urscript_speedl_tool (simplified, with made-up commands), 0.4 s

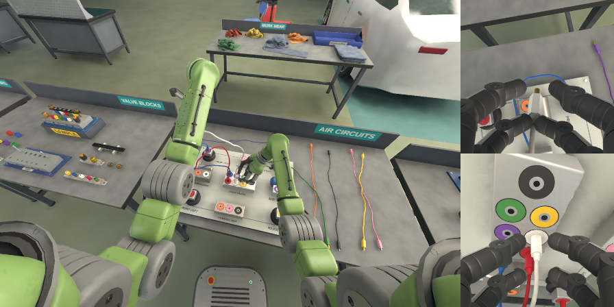R 63 695 418, -47 88 -3, 6 0 -100, 19, tips 19 -17 147, 18 18 147, -18 18 147, -18 -19 146. L -178 459 513, -40 90 16, 42 2 91, 19, tips 18 17 147, 18 -18 147, -18 -12 147, -18 5 144. Base. Camera 813, 0 78 63, 100 0 0

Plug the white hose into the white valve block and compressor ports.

right: speedl(in_tool([-0.014, -0.001, -0.124, 0.00, 0.00, 0.00]), a=5)
right: rq_move(217)
right: set_thumb([0.000, 0.000, 0.000])
right: set_index([0.000, 0.000, 0.000])
right: set_middle([0.000, 0.000, 0.000])
right: set_ring([0.000, 0.002, -0.001])
left: speedl(in_tool([-0.096, 0.002, 0.160, 0.05, -0.90, -0.03]), a=5)
left: rq_move(217)
left: set_thumb([0.000, 0.000, 0.000])
left: set_index([0.000, 0.000, 0.000])
left: set_middle([0.000, 0.000, 0.000])
left: set_ring([0.000, 0.000, 0.000])
set_base([0.000, 0.000, 0.000])
